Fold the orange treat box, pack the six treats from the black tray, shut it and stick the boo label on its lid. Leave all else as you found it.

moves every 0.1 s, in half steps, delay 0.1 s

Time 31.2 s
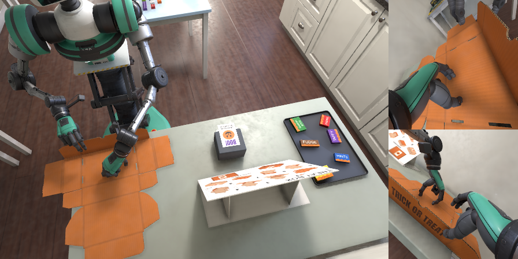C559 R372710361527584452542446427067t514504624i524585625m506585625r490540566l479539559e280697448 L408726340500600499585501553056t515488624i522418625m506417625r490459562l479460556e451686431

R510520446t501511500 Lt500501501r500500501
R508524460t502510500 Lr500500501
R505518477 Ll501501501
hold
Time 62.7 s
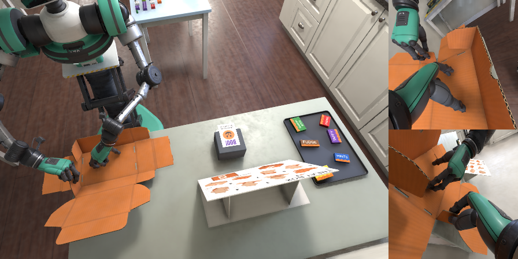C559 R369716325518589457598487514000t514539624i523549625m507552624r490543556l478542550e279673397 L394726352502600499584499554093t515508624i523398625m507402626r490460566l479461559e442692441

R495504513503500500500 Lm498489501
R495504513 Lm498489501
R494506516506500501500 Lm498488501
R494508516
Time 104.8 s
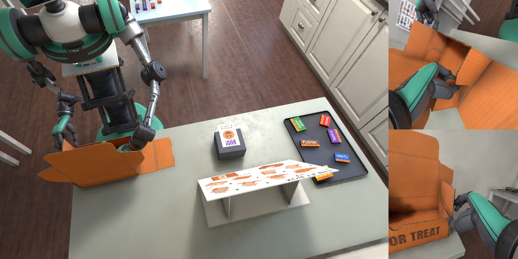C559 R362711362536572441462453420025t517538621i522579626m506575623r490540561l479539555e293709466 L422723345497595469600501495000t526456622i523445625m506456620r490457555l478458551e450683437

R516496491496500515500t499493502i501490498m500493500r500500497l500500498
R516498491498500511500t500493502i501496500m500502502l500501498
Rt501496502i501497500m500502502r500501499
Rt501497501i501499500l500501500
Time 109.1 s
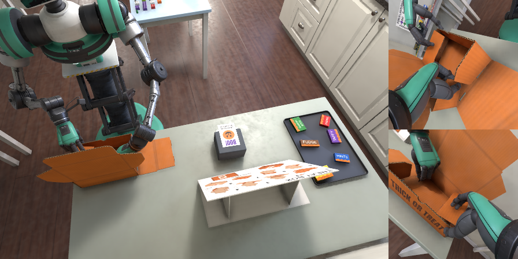C559 R372714359506599486543485411060t514508624i523583625m506582625r490540565l478539558e289701422 L422723345497595469600501495000t526456622i523445625m506456620r490457555l478458551e450683437

hold
R495514496515498507500
R489518495524490513500
R484516502520470510500t501496500i500506500m500505500
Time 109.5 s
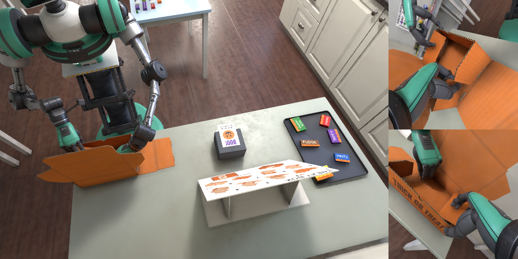C559 R372714359504599491544490411060t515509624i523583625m506584625r490540565l478539558e290701421 L422723345497595469600501495000t526456622i523445625m506456620r490457555l478458551e450683437

R479512508510454507500m500505500r500500501l500500501
R475508506505446504500t500495500m500505500
R477506499502444503500m500502500
R482506486502446503500t500499500l501500501
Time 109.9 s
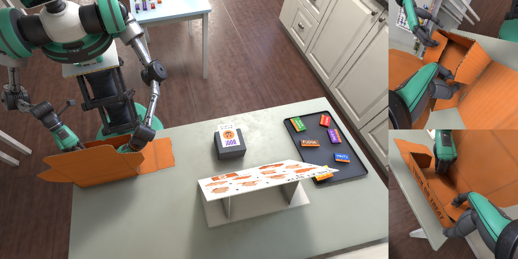C559 R367716361499600500574500433071t515505624i523589625m507592625r490540566l478539559e281695417 L422723345497595469600501495000t526456622i523445625m506456620r490457555l478458551e450683437

R485506476501446502500m499498500
R490506463500448500500m499497500
R493506453500454500500
R497508448500458497500m499496501
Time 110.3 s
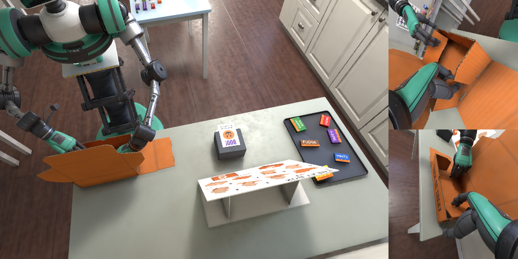C559 R365716357499600500593501463071t515504624i523589625m507592625r490540566l479539560e280691413 L422723345497595469600501495000t526456622i523445625m506456620r490457555l478458551e450683437

R498508450499464496500
R498508467500480497500m499496501
Rm499496500
hold
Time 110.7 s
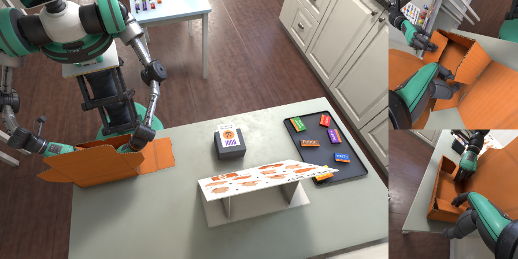C559 R365717348502600500599498489071t515504624i523589625m507591626r490540566l479539560e284688406 L422723345497595469600501495000t526456622i523445625m506456620r490457555l478458551e450683437

R499504496m499495500
R500504493498498501500t500503500i500497500m499499500
R502506489490478503500t500505500i500494500m499500500 L502534506
R504508482483458504500t500505500m500500499 L502532506
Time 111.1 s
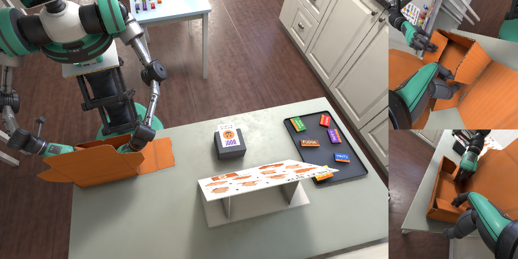C559 R365717348502600496600498496068t515507624i523587625m506591626r490540566l479539560e285687405 L422723345497595469600501495000t526456622i523445625m506456620r490457555l478458551e450683437

R507508475486458505500t500505500i501500500 L503530505
R507510473492468503500t500505500 L503528505
R506510474500482503500m500501500
R505510477505494504500t500504500i499498500
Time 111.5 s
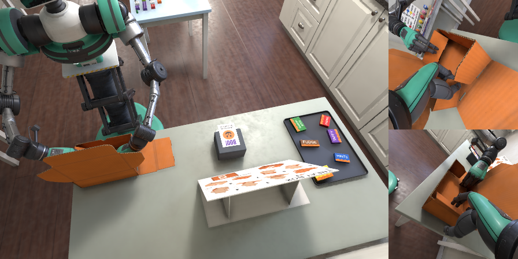C559 R366718343503600491598499521063t515512624i525589625m506591625r490540566l479539560e291684400 L422723345497595469600501495000t526456622i523445625m506456620r490457555l478458551e450683437

R503508483t500504500i499498500
hold
R501504494500502500500t500503500
Rt500503500
R500504497
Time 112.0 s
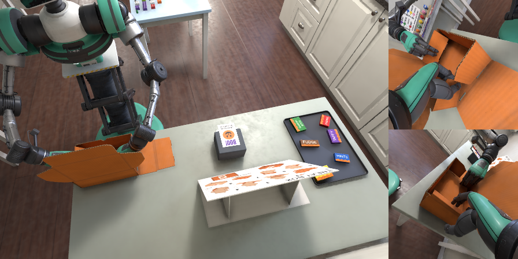C559 R367719341502600493598499521059t516517624i524590625m506592625r490540566l479539560e293683399 L422723345497595469600501495000t526456622i523445625m506456620r490457555l478458551e450683437

Rt499502500
R500504497t499502500
hold
Rt500502500
R500506497t500502500
hold
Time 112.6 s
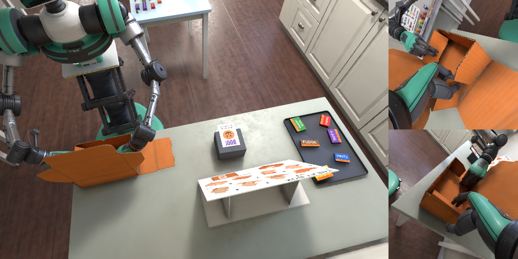C559 R367719341502600493598499521056t515520624i524590625m506592625r490540566l479539560e293684399 L422723345497595469600501495000t526456622i523445625m506456620r490457555l478458551e450683437

Rt500502500
Rt500502500
Rt500502500
Rt500502500
R500506497t500502500
Rt500502500
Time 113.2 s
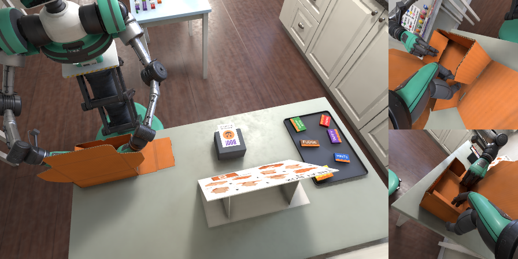C559 R367719341502600493598499521053t515523624i524589625m506592625r490540566l479539560e293684399 L422723345497595469600501495000t526456622i523445625m506456620r490457555l478458551e450683437

R500504497500500500500t500502500
R499504496501500492500t500502500
R498504497504498482500t500502500
R495504496505498479500t500502500
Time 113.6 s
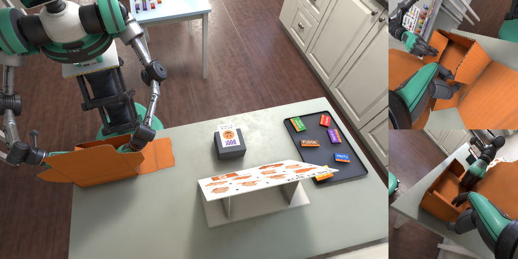C559 R367719341509599494597492521050t515526624i524590625m506592625r490541566l479539560e292685400 L422723345497595469600501495000t526456622i523445625m506456620r490457555l478458551e450683437

R495506496505498479500t500502500
Rt500502500
R499504496502500496500t500502500
Rt500502500
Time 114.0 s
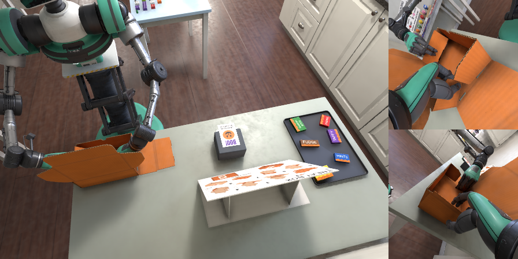C559 R367719341518598496596483522048t515528624i524589625m506592625r490541566l479539560e291686402 L422723345497595469600501495000t526456622i523445625m506456620r490457555l478458551e450683437

R500504497
Rt499502500
hold
Rt500502500
Rt500502500
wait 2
Rt500501500
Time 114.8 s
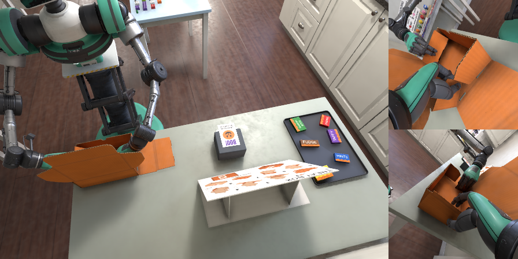C559 R367719341519598496596482522043t515533624i524589625m506592625r490541566l479539560e291686402 L422723345497595469600501495000t526456622i523445625m506456620r490457555l478458551e450683437

Rt500501500
Rt500501500
Rt500501500
Rt500502500
hold
Rt500502500
Rt500502500
R500504497501500502500
R502506499499500508500t500502500
R503506498497502517500t500505498i500494501m500496500
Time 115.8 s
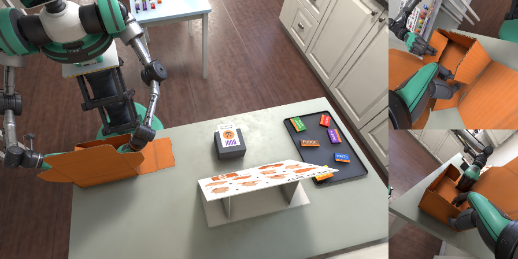C559 R366719341517599496596485522040t515535625i524589625m506592625r490541565l479539560e291686402 L422723345497595469600501495000t526456622i523445625m506456620r490457555l478458551e450683437

R503508498498502521500r500500499l500500499
R504508499498502521500i499493500m500496500r500500499l500500498
R506510498496502522500i499494500r500500499
R504510499496502522500r500500499l500500498
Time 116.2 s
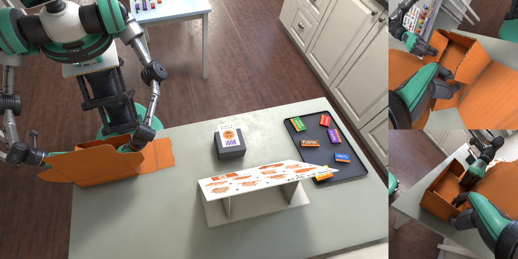C559 R367720341502600493598500520036t515537624i524587625m506588625r490540564l479539558e293684399 L422723345497595469600501495000t526456622i523445625m506456620r490457555l478458551e450683437

R503512498496502522500
R503512498496500522500
R500512497499500516500t501504499
Ri500496501
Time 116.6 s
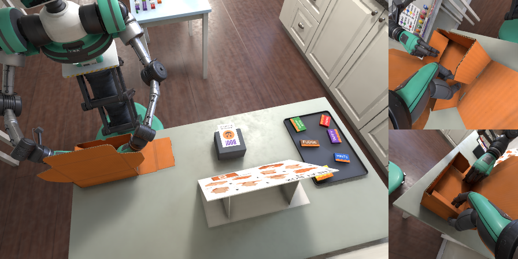C559 R367720341490599490597512520037t515536624i523587625m506588625r490540563l479539557e295682397 L422723345497595469600501495000t526456622i523445625m506456620r490457555l478458551e450683437

hold
hold
hold
R498510497501500494500t500502499i500497500m500499500
R495508496503498483500t500499500i500499500m500499500
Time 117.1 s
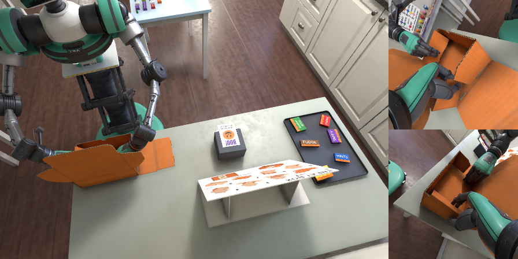C559 R367720341491599490597511520038t515536624i523589625m506589625r490540563l479539557e295682397 L422723345497595469600501495000t526456622i523445625m506456620r490457555l478458551e450683437

R495506496505498479500i500501500m500501500
R495504496505498479500t500501499i500496500m500497500r500500503l500500502
R498504497503498488500t500503498i500495500m500496500r500500502l500500501
R499504498502500496500t500503499r500500501
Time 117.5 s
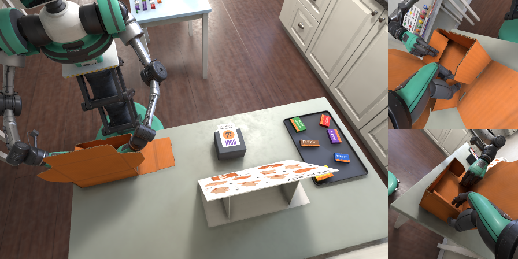C559 R367720341506600493598495521038t515536623i523589625m506588625r490541564l479539558e292684400 L422723345497595469600501495000t526456622i523445625m506456620r490457555l478458551e450683437

R500504497502500499500r500500499
R500504497502500499500l501500499
hold
hold
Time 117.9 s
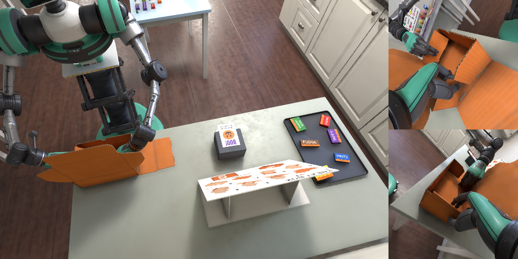C559 R367720341508600494598494521036t515536623i524587625m506586625r490541563l479539558e292685400 L422723345497595469600501495000t526456622i523445625m506456620r490457555l478458551e450683437

R500504497502500499500
hold
hold
R500504497502500499500
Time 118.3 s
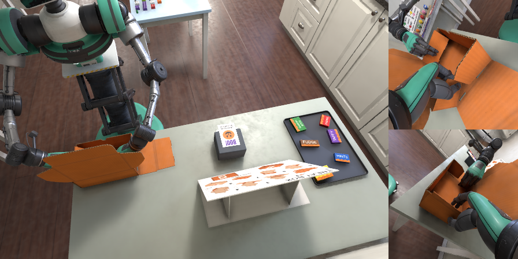C559 R367720341508599494598493521036t515536623i524587625m506586625r490541563l479539557e292685400 L422723345497595469600501495000t526456622i523445625m506456620r490457555l478458551e450683437

R498504497503500493500
R498504497502500486500
R498504497504498485500
R498504497504498485500t501502499
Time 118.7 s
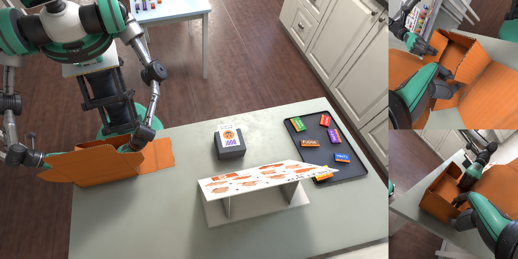C559 R366720341515599495597486521035t515536623i524587625m506586625r490541563l479539557e291686401 L422723345497595469600501495000t526456622i523445625m506456620r490457555l478458551e450683437

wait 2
R500504497
Rt500502500
R500504497501502502500
R501506502502514506500
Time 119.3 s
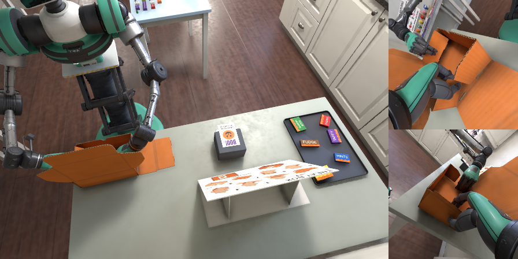C559 R366720341520598497596481522035t515537623i523587625m506586625r490541563l479539557e291687402 L422723345497595469600501495000t526456622i523445625m506456620r490457555l478458551e450683437

R502506506500524510500
R503508508499530513500m500498500
R503508508501532512500
R500508507503532510500
